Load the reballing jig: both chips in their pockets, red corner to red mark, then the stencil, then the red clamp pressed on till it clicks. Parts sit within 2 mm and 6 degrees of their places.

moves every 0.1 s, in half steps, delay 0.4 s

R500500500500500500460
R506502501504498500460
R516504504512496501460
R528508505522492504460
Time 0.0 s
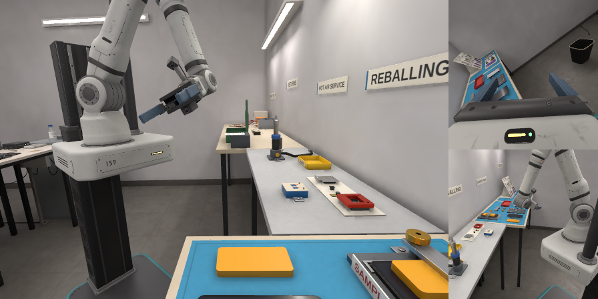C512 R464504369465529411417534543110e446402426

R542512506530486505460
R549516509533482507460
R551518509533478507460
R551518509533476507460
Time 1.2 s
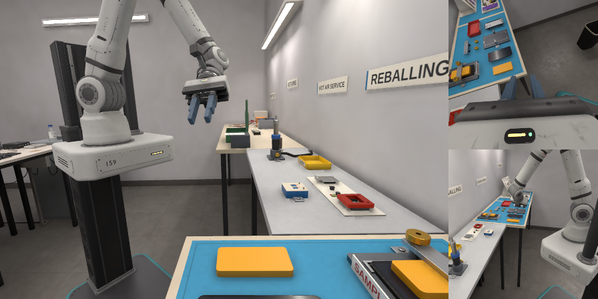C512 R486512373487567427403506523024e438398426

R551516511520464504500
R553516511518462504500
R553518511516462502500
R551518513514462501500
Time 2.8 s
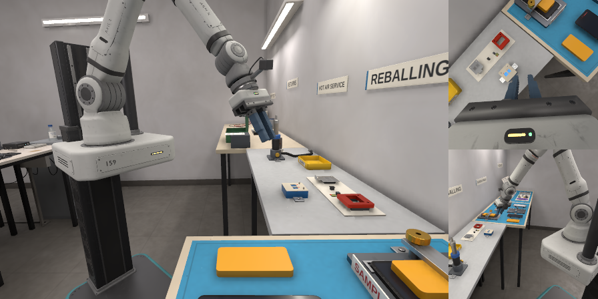C512 R528526383538588471432505427019e447403418

R549516513495464489500
R551518513493466487500
R553522513491466485500
R559530512489468485500
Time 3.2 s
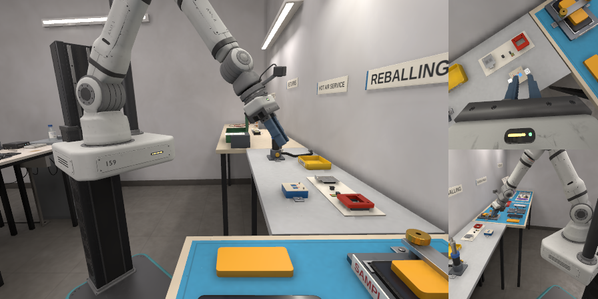C512 R540530386551584483458507410019e454408415

R567542513489470487500
R571554511491474489500
R568558507493482489500
R552550503495490493500
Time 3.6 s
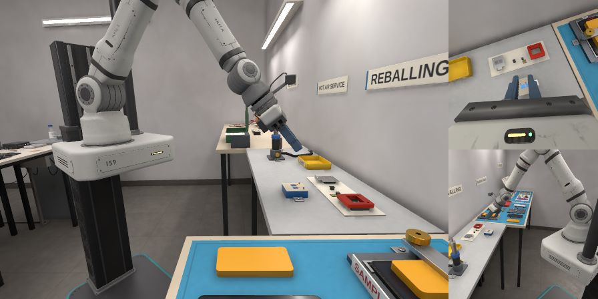C512 R549534388561579491478506403019e459412412

R534536501496496496500
R516518500
R504506498
R500500498
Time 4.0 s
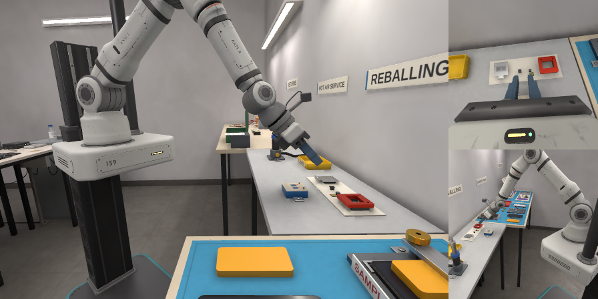C512 R563545390567574497494501400019e471423409

hold
hold
R510510503
R521522508500500502500
R537540512502498504500
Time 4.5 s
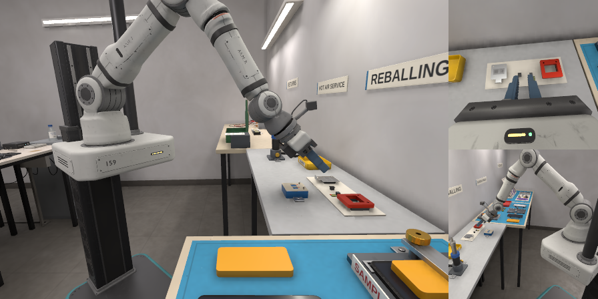C512 R566549390568573497495500400019e475429408

R543548514501498506500
R537544512
R523532508
R510522503
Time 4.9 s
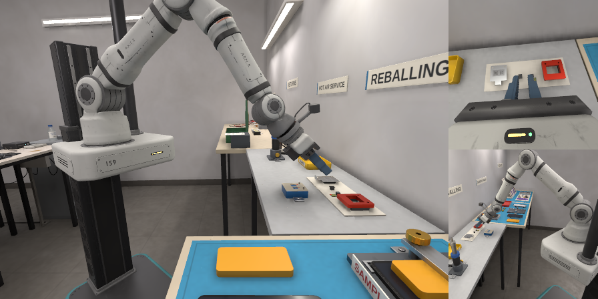C512 R569552391567574497495500400019e477431408

R504518500
R502512500
hold
hold
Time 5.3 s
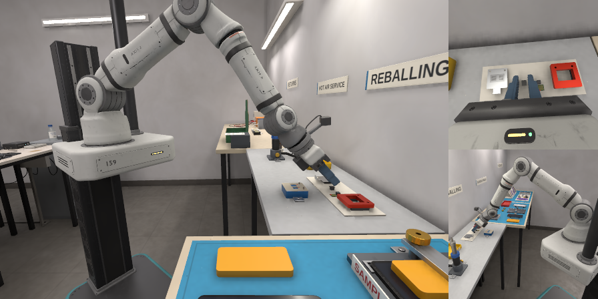C512 R575560393566575497496500400019e483439409

hold
R500500500500500502497
hold
R500500500500500500500
R498500500500500500497
